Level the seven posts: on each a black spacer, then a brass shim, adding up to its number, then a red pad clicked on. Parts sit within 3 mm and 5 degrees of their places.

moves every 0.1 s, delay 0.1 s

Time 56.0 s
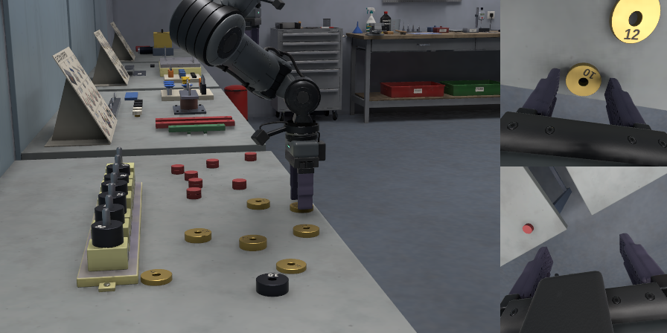C513 R498537773500600500519500598094e553416765 L523601604500600500486500599062e482509541

L500501500
L500500500500500500460
L500500500500500500490
L500500500500500500490
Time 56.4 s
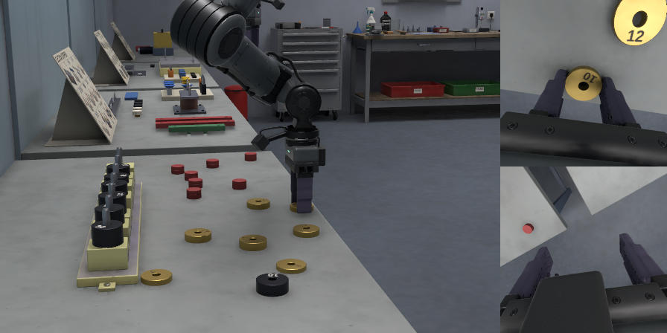C513 R498537773500600500519500598094e553416765 L523601604500600500486500599047e482509541

L500500500500500500490
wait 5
L493491494
L484483487
L473480478
L466480472
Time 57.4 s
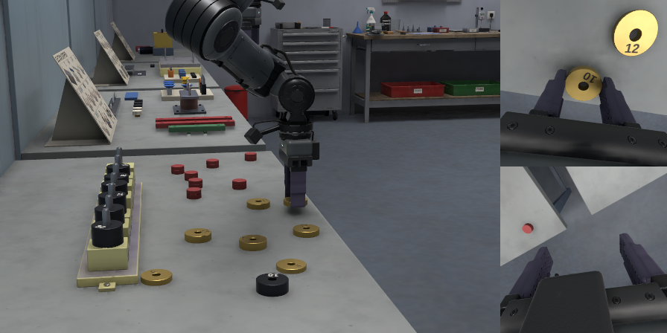C513 R498537773500600500519500598094e553416765 L516595598500600500486500599047e479503535

L463481470
L462483469e495464464
L462485469e499464465
L462485470e503466467
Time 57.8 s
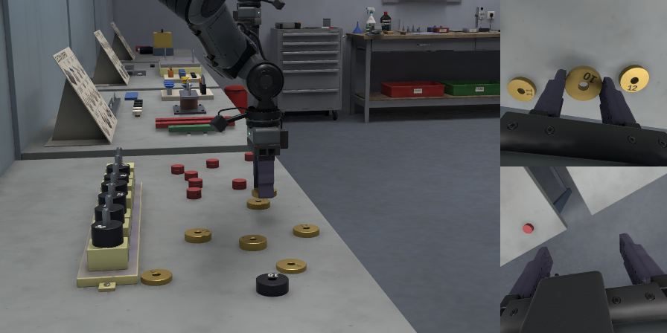C513 R498537773500600500519500598094e553416765 L499588585500600500486500599047e477488518

L462485469
L462486469
L461487469
L462487469
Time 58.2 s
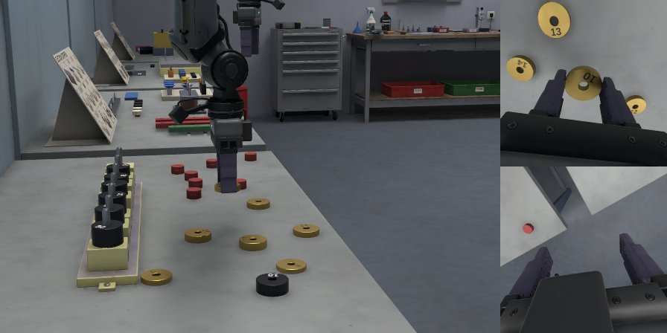C513 R498537773500600500519500598094e553416765 L482581571500600500486500599047e481475506

L461487469
L461488469
L461488469
L461489469
